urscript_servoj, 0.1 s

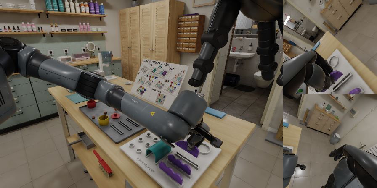R joints 89 67 -54 84 -103 85 -144, 650 -170 1263, 0 -1 -100, 100 0 0, 96, tips 17 -13 122, 29 106 123, 6 107 125, -18 107 121. L joints 68 9 -60 54 25 -97 83, 711 33 956, -13 17 -98, -82 -57 1, 0, tips 16 -39 123, 24 -55 125, 6 -55 124, -14 -42 56. Torso joints 700. Camera 493 -353 1319, 11 92 -38, 99 -12 -1
servoj([1.5600, 1.1756, -0.9461, 1.4642, -1.7898, 1.4785, -2.5151]) # right
rq_move(0) # right
set_thumb([0.017, -0.013, 0.122]) # right
set_index([0.029, 0.106, 0.123]) # right
set_middle([0.006, 0.107, 0.125]) # right
set_ring([-0.018, 0.107, 0.121]) # right
servoj([1.1879, 0.1602, -1.0457, 0.9490, 0.4359, -1.6850, 1.4444]) # left
rq_move(255) # left
set_thumb([0.016, -0.039, 0.123]) # left
set_index([0.024, -0.055, 0.125]) # left
set_middle([0.006, -0.055, 0.124]) # left
set_ring([-0.014, -0.042, 0.056]) # left
set_torso([0.700])

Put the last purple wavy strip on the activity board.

servoj([1.5603, 1.1749, -0.9461, 1.4654, -1.7897, 1.4789, -2.5134]) # right
servoj([1.1886, 0.1286, -1.0889, 0.8601, 0.4502, -1.6046, 1.4661]) # left
set_thumb([0.023, -0.077, 0.100]) # left
set_index([0.022, -0.033, 0.114]) # left
set_middle([0.006, -0.036, 0.112]) # left
set_ring([-0.014, -0.043, 0.056]) # left
